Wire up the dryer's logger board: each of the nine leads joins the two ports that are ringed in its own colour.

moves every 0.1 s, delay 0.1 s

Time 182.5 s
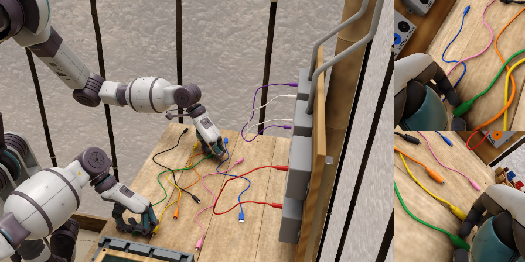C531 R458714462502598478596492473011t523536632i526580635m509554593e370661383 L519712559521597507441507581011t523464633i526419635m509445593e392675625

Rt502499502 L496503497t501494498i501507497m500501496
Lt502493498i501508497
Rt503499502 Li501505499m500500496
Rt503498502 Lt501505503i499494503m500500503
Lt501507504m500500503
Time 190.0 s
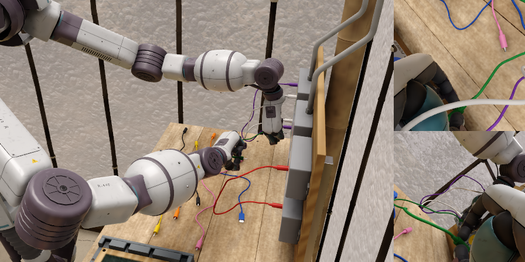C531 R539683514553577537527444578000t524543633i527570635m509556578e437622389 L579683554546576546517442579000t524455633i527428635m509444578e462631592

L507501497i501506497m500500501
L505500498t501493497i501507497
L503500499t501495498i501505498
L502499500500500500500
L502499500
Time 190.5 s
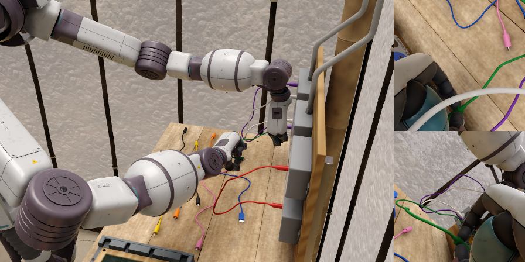C531 R539683514552577537527444578000t524543633i527570635m509556578e437622389 L582684553541577548519441579000t524455633i527428635m509444579e465627587

L501499500
hold
L500498500
L501499500
L502500500
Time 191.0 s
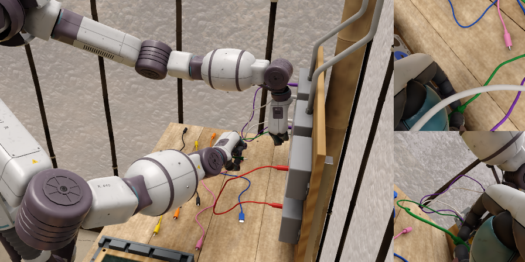C531 R539683514552577537527444578000t524543633i527570635m509556578e437622389 L582683553541577548519441578000t524455633i527428635m509444579e465626586

hold
hold
hold
hold
L500500499500504499500t501492497i501508496
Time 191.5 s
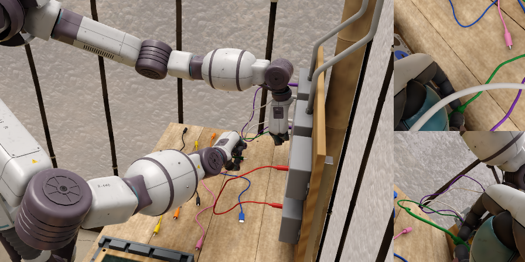C531 R539683514553577537527444578000t524543633i527570635m509556578e437622389 L582683553541577548519441578000t524455633i527428635m509444579e466626586

L500500499499507498500t502490495i502511494
L501500499499506498500t502488494i502512493
L503500499t502485492i503514492
L504500497t501489494i502511494
L505500497t502487493i503513493
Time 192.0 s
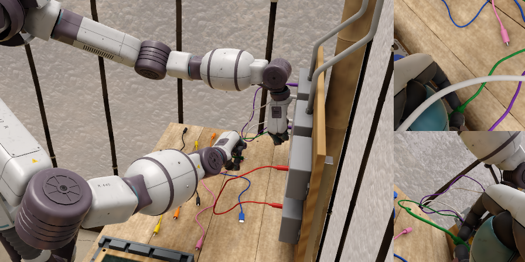C531 R539683514553577537527444578000t524543633i527570635m509556578e437622389 L583683553546577544523441578000t524455633i527428635m509444579e465627587

L505500497t502484492i503515491
L505500497t502482490i503517490
Lt502479488i502519488
Lt502477487i502521487
Lt502476486i502522486
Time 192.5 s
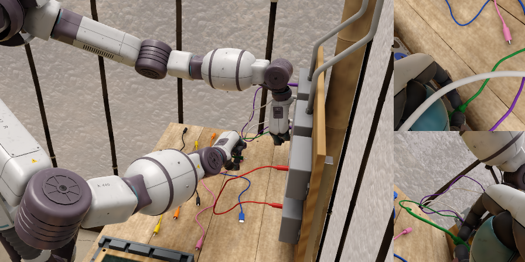C531 R539683514553577537527444578000t524543633i527570635m509556578e437622389 L584683553546577544523441578000t525455633i529429635m509444579e465626586

hold
hold
Lt503477486i504521486
L501499499t501488494i501511494
L500499499t500501500i500501500
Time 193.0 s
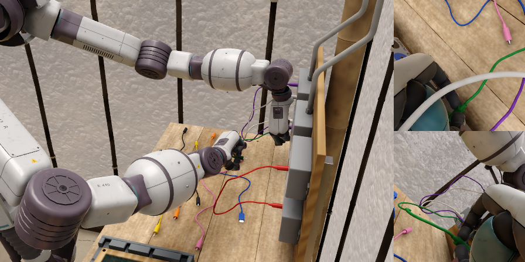C531 R539683514553577537527444578000t524543633i527570635m509556578e437622389 L584683553546577544523441578000t525455633i527429635m509444579e465627586

L500499499i501500500
Lt500501500i501499500
L496502501t500501500
L492503503t500502500i500498500
L489504505t500505500i499496500
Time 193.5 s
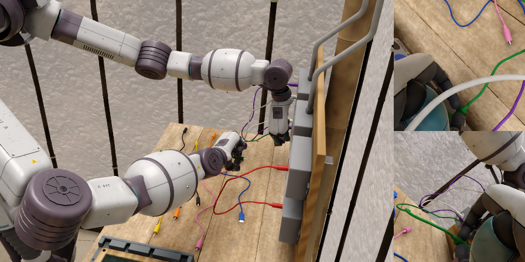C531 R539683514552577537527444578000t524543633i527570635m509556578e437622389 L582684553546577544523441577001t525457633i528427636m509444579e464628588

L489503504
L492501502t500502500m500501502
Li500499500m500501507
Li500499500m500500507
Lm500500507
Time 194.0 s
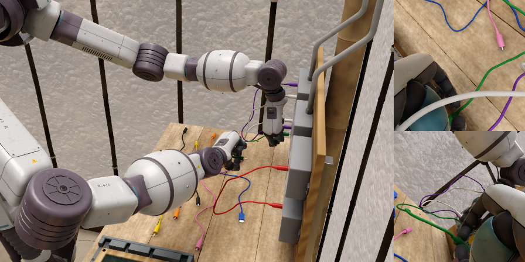C531 R539683514553577537527444578000t524543633i527570635m509556578e437622389 L579684554546577544523441578006t525461633i527424636m509445584e462631591

Li499500500m500500507
Lt499499500m500501507
Lt499496500i500504500
L500500500t500495500i501505500
Li501505500
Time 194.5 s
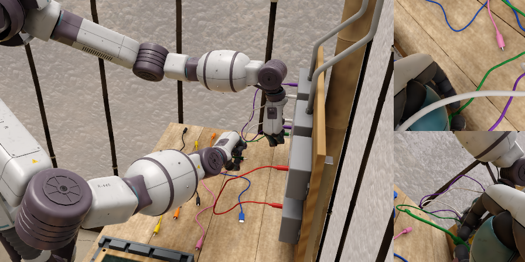C531 R539683514553577537527444578000t524543633i527570635m509556578e437622389 L579684554546577544523441578001t524458633i527426636m509446593e462631591

Lt500497500i500505500
Lt500497500i501505500
Lt500497500i501505500
Lt500501500i500502500
Lt501493496i501507496m500500498
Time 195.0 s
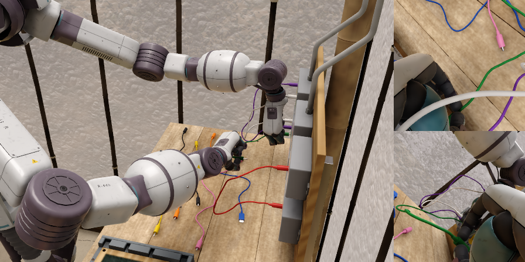C531 R539683514553577537527444578000t524543633i527570635m509556578e437622389 L579684554546577544523441578000t524455634i528432636m509446593e462631591

Lt501486493i502513492m500501496
Lt502482491i503516490
Lm500500496
Lm500500496
Lt502483491i502516491m500500496
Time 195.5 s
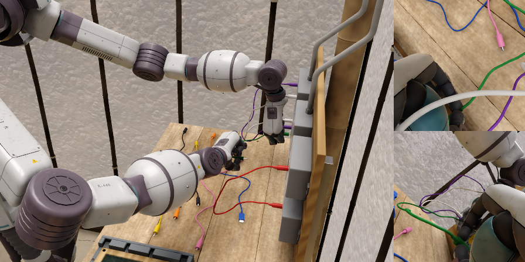C531 R539683514553577537527444578000t524543633i527570635m509556578e437622389 L579684554546577544523441578000t524453633i529434635m509446587e462631591

Lm500500496
L503500499i502516490m500500496
L507500497
L511500496m500500496
L514500495t501485492i502513492m500499497
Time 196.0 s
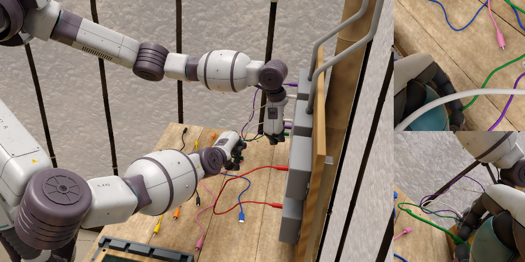C531 R539683514553577537527444578000t524543633i527570635m509556578e437622389 L580684554546577544523441578000t525453633i528435635m509446582e463629589

L514501495t501488494i502511494m500498498
L514500495t500490496i501508496m500499501
L513501495
L512503496t495493497i497506497m500501504
L514503496t496495499i499504499m500501504
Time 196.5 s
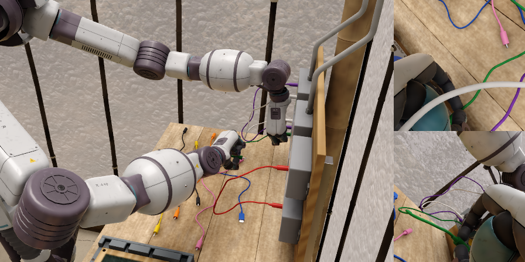C531 R538682514553576537527444578000t524543633i527570635m509556578e437622389 L582684553546577545523441578000t528454633i528434635m509445582e465628586

L515502498i500505498m500500504
hold
L515501497t498493498i501506498m500500502
hold
L515501496t498492498i501507498
hold
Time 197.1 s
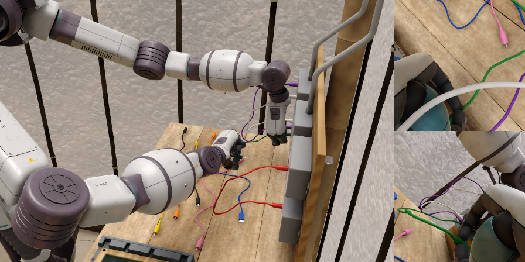C531 R538682514553576537527444578000t524543633i527570635m509556578e437622389 L582685553546577544524441577000t528454633i528434635m509446586e465628587

Lt498491497i501508497m500500499
hold
Lt498490496i501509496m500500498
L513501496t498490497i501508497m500500499
L506500498t497496498i500501498m500500502
L501499499t497505500i499491500m500500506
L500500499t497510501i498486500m499500507
L500499498t497511502i498486501m499500506
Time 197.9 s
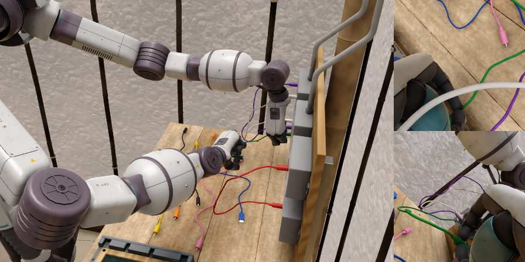C531 R539683514553577537527444578000t524543633i527570635m509556578e437622389 L582684553546577544524441577000t527455632i528429634m509446589e464629589

L498495497t496510502i499492501m500500503
L494488494t496507501i499498500
L488481488t499501500
L484474481t500498499i500501500
L483465471
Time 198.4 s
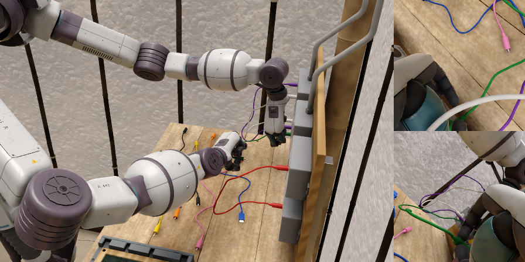C531 R539683514552577537527444578000t524543633i527570635m509556578e437622389 L578679549546577544523441578013t523466634i526419635m509446593e463630591

L481460465500499500500
L478459464498496499500
L474465473496492498500
L473480491493488497500
L474494509490484497500
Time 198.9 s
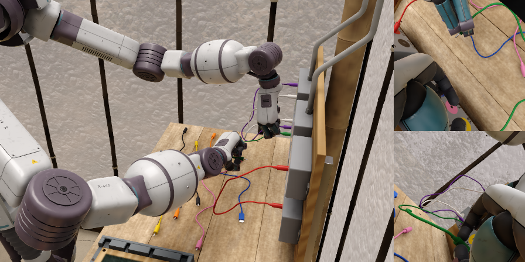C531 R539683514552577537527444578000t524543633i527570635m509556578e437622389 L566661535545577545517444581011t524464633i526420635m509446593e461633592

L477506522489482497500
L479511527489482496500
L480515529490482495500
L480517530490482495500
L481518531490482496500
